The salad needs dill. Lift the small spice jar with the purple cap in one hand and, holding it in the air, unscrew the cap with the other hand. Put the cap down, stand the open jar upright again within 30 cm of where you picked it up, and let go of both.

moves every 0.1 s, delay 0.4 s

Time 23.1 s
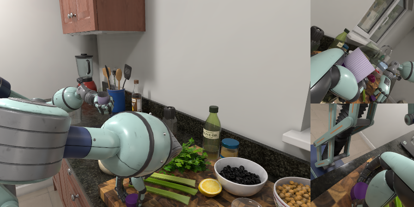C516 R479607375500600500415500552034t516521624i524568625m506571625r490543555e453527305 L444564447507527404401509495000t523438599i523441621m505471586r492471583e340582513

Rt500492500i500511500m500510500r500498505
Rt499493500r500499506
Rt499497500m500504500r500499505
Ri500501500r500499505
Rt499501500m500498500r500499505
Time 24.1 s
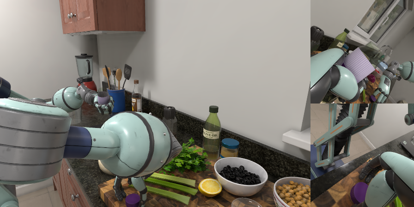C516 R479607375500600500415500552054t515513624i523580625m506582625r490541564e453527305 L444564447507527404401509495000t523438599i523441621m505471586r492471583e340582513

R491447513503509498500e499487500
R488444520504513497500e499488500
R486446524505517497500e499491500
R485447527506518497500e501488503
R484448528506518496500
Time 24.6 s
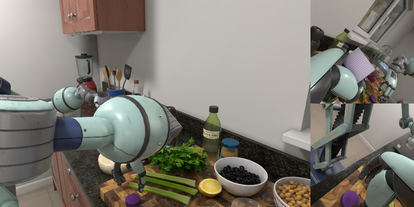C516 R478592376501600500416501555053t515513624i523580625m506581625r490540566e450524301 L444564447507527404401509495000t523438599i523441621m505471586r492471583e340582513

R484448528506518496500
R484448528506518497500
R483450530506518497500
R481454535506518498500
R478463541507517501500e514470527
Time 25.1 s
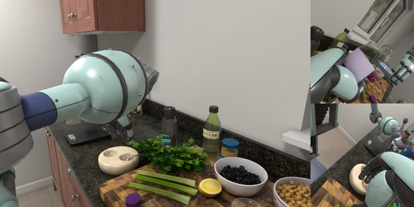C516 R472563390510599508436500577052t515513624i523580625m506581625r490540566e446520296 L444564447507527404401509495000t523438599i523441621m505471586r492471583e340582513

R476475548507514504500
R475487552507512506500
R474497554507510508500
R475502553508509509500e517477545
R476503550507508509500e514477546
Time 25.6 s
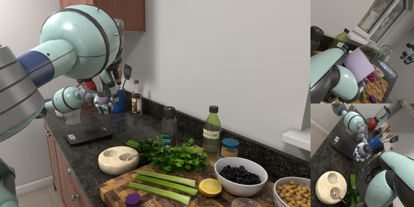C516 R463538408517598513465494593052t515513624i523580625m506581625r490540566e448510301 L444564447507527404401509495000t523438599i523441621m505471586r492471583e340582513

R478503545506507508500e512481545
R481503538506506506500e510486541
R485502529505505505500
R488502521503504504500
R492502513502502502500
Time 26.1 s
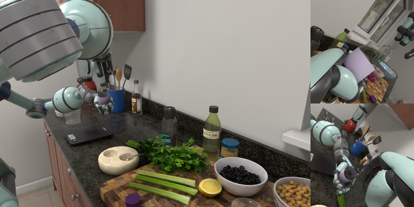C516 R450536437507597522485479597052t515513624i523580625m506581625r490540566e455496320 L444564447507527404401509495000t523438599i523441621m505471586r492471583e340582513

R496500505502501501500
hold
hold
hold
R499506501t500499500i500501500m500501500
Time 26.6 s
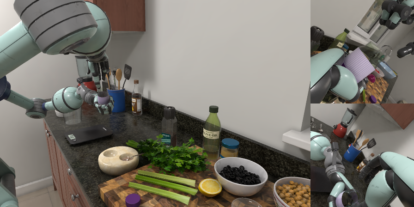C516 R443537452501596528495472596052t515513624i523580625m506581625r490540566e456489333 L444564447507527404401509495000t523438599i523441621m505471586r492471583e340582513

R500512503
R499518505
R499521505i500501500e507506518
R498520505
R497516504
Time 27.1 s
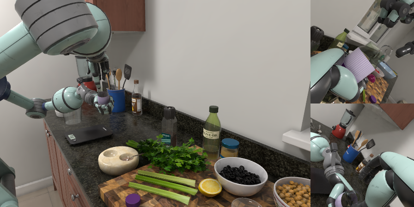C516 R443538453500596529496471596053t515513624i523580625m506581625r490540566e457490334 L444564447507527404401509495000t523438599i523441621m505471586r492471583e340582513

R497513502
R497509501
R498505501
hold
R497500499
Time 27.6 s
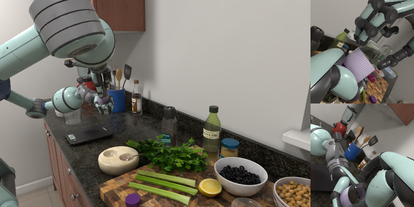C516 R444548456500596529496471596054t515512624i523582625m506581625r490540566e458492338 L444564447507527404401509495000t523438599i523441621m505471586r492471583e340582513

hold
Rt500502500i500498500m500499500
Rt500505500i500495500m500496500
hold
Rt500505500i500495500m500496500
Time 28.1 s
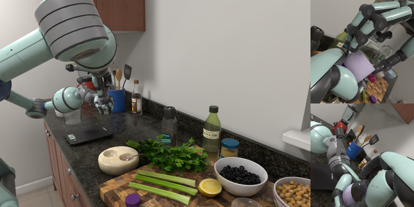C516 R444550456500596529496471596054t515512624i523582625m506581625r490540566e459493339 L444564447507527404401509495000t523438599i523441621m505471586r492471583e340582513

Rt500504500i500495500m500496500
Rt500504500i500495500m500496500
Rt500499500i500495500m500496500
Ri500498500m500496500
Ri500501500m500496501
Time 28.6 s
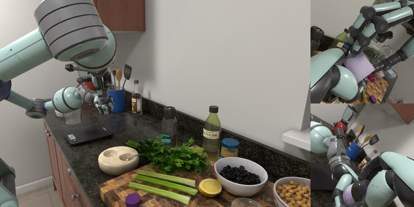C516 R444550456500596529496471596045t515517624i523577625m506577625r490540566e459493339 L444564447507527404401509495000t523438599i523441621m505471586r492471583e340582513

Rt500506500i500497500m500499500
Rt501516497i499492498m500495498r500500498
Rt502525494i499488497m500490496r500500497
Rt502526493i499487497m500488496
Rt502526493i499486497m499487496r500500497
Rr500500497
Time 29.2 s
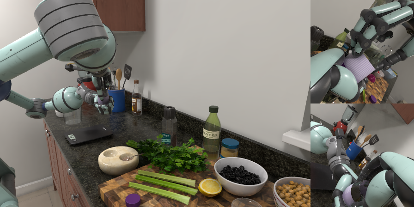C516 R444550456500596529496471596039t515518625i524572626m506572626r490540566e459493339 L444564447507527404401509495000t523438599i523441621m505471586r492472583e340582513

hold
Rr500500497
Lt499489493i500501498m500498508r499497509
Lt487526519i500492499m500492513r499493513
Rt501525493m500488496r500501498 Lt485534520i500490500m500492513r498492513
Lt486534515i499482504m500490513r498490512
Lt486538507i500482503m500489513r498489511
Rt502526493r500501499 Lt488536503i500482501m500488511r499488511
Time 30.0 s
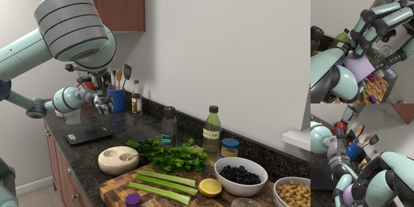C516 R444550456500596529496471596036t516520624i524571625m506572625r490540559e459493339 L444564447507527404401509495000t523438599i524440621m505470590r491470588e340582513

Lt491528502i499483500m501487511r500487510
Li498491501m502486510r500486509
Rr500501499 Lt497505501i498497501m499485509r500485508
Li499499501m499484508r500484506
Li499498501m499483507r500483505
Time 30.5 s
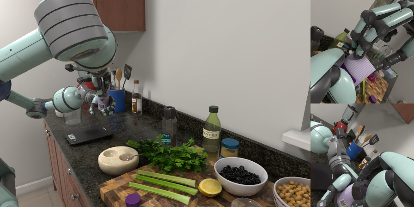C516 R444550456500596529496472596036t515520624i524570625m506572625r490542557e459493339 L444564447507527404401509495044t503493621i523414624m505455609r489453607e340582513

Li500497501m499482506r499483504
Li500496501m500482504r499482502
Li500496500m499482502r499482501
L498498502m500484500r499485500
L498497506t500499500m500487498r500490501
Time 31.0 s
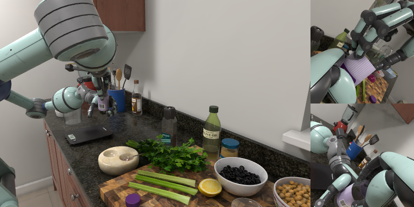C516 R444550456500596529496472596036t515520624i524570625m506572625r490543556e459493339 L444564447507527404401509495070t498503622i521406625m505429624r489428619e340582513

L498495515r500493501
R498500499 L498492524m500496499r500495501
R505501498499501499500 L499488535
R514502497499502499500 L498486543r500499500
R526502495498504498500 L491487543
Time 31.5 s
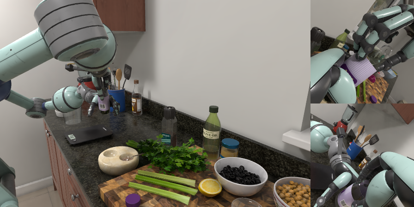C516 R444550456500596529496471596036t515520624i524571625m506572625r490543556e459493339 L444564449507527404401509495085t498502622i521401625m504404626r488404621e340582513

R537503492498505498500 L482489536e490491510
R548503490498506497500e504510501 L474493524
R555504489497508496500 L471496513
R558503488497508496500 L475499505
R559504488497508496500 L481500503
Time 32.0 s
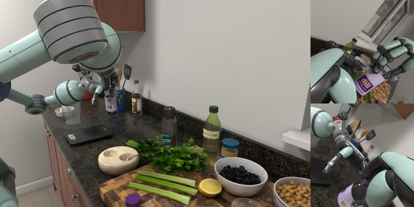C516 R453551455503596526499474596036t515520624i524571625m506572625r490543556e459494338 L442558469507527404401509495085t498502622i521401625m504402625r488401622e336578517

R560505489497508496500t503526493i498486496m500488497 L490500501
R560506490496509496500e509512520
R559508493496509498500e509510527
R557510498496510500500
R552514504495510502500
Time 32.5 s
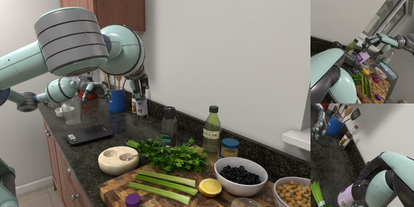C516 R485553450513597520511478597036t515520624i524571625m506572625r490543556e461499334 L430557475508527404401509495085t498502622i521401625m504402625r488401622e323576521

R547516510494510504500
R539519511495510505500
R530519511496509505500
R524519509496507504500
R521520508496506504500
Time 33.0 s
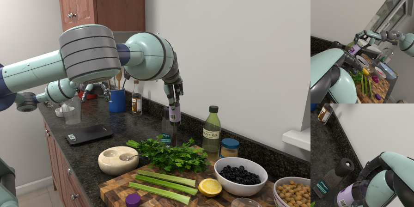C516 R517560449514599509527487595036t515520624i524570625m507572625r490543556e464504344 L430557475507527404401509495085t498502622i521401625m504402625r488401622e322576521

R516529505497505503500
R509537502499503502500
R504536499
R500529497500501499500
R496518496
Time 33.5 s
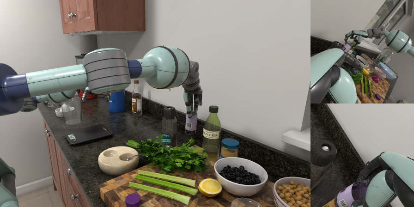C516 R534571454505600500541498591036t515520624i524570625m507572625r490543556e466515367 L430557475507527404401509495085t498502622i521401625m504402625r488401622e323576521

R493509497e493514526 Le511501498
R493504497
R494501498500500499500t504526493
hold
R494501496
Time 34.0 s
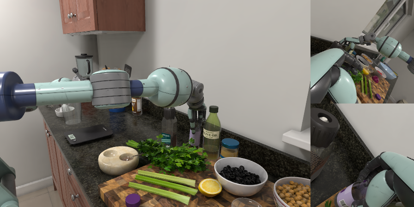C516 R537588455503600499543500590036t515520624i524570625m507572625r490543556e466527375 L430557475507527404401509495085t498502622i521401625m504402625r488401622e323576521

hold
hold
hold
hold
L499499500
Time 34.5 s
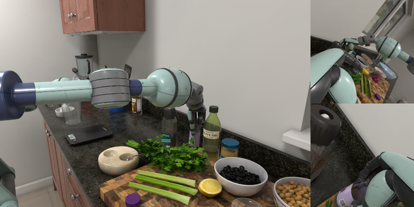C516 R537589455504600499543499590036t516520624i524571625m507571625r490543556e465527377 L429557475507527404401509495085t498502622i521401625m504402625r488401622e323576521

L500499500
hold
hold
L499499500
hold
Rt501514497i499493498m500494498
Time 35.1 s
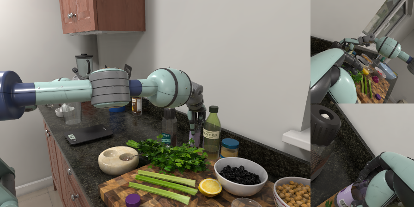C516 R537589455504600499543499590036t516520624i524571625m507571625r490543556e465527377 L430557475507527404401509495085t498502622i521401625m504402625r488401622e323575521

Rt500501500i500499500m500499500
Rt500499500i500501500m500501500
hold
Rt500500499i500501500m500501500
Rt500499500i500501500m500501500
Rt500496500i500505500m500505500
Rt499492500i500509500m500509500r500498505
Rt499494500i499509500r500497506
Rt499497500i499505500r500497507
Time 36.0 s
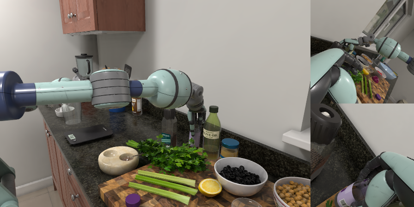C516 R537589455503600499543500590041t516517624i524573625m507573626r490543556e465527377 L430557476507527404401509495085t498502622i521401625m504402625r488401622e323575521

Rr500499506
hold
R493494496
R494487496
R494477497
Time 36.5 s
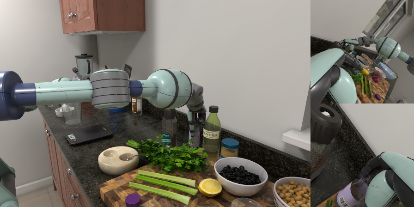C516 R537590455503600499543500590057t515511624i524582625m507582626r490540563e465527376 L430557476507527404401509495085t498502622i521401625m504402625r488401622e323575521

R493469497
R489460496501500500500
R483454495502500501500
R478456493503500500500e499478492
R475466491503500497500e499479484
